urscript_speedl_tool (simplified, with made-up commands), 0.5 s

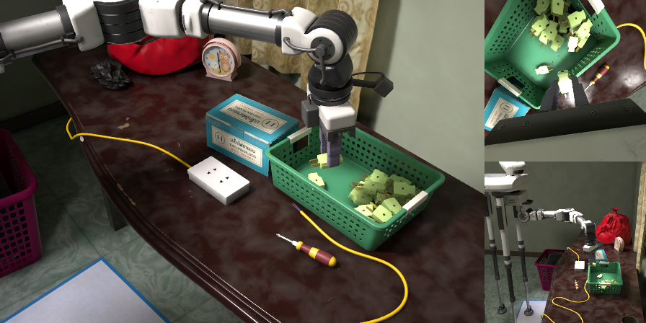R 153 551 711, 10 99 2, 20 0 -98, 25. Camera 697, 0 62 78, 100 0 0

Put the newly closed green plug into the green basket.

speedl(in_tool([0.101, -0.193, 0.038, 0.00, 0.09, -0.01]), a=5)
rq_move(254)
